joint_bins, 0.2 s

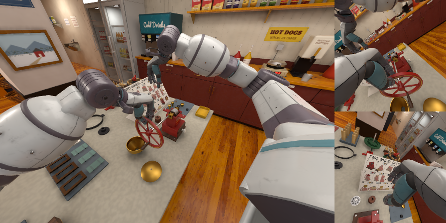R joints 100 70 -55 110 65 -85 45, 721 -424 334, 0 0 -100, 98 -18 0, 56, tips 21 20 153, 34 96 155, 9 96 154. L joints 96 15 -65 115 64 -72 19, 551 -246 263, 4 -13 -99, -29 95 -14, 6, tips 21 -41 153, 32 -66 154, 9 -68 154. Torso joints 452. Base. Head -41 37. Camera 196 -58 602, 60 -52 -61, -66 -75 0

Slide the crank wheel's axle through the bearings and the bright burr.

128 128 128 128 128 128 128 119 128 128 128 128 128 128 128 128 128 128 126 127 126 127 128 128 0 128 128 128 128 128 128 128 128 128 128 128 128 128 128 128
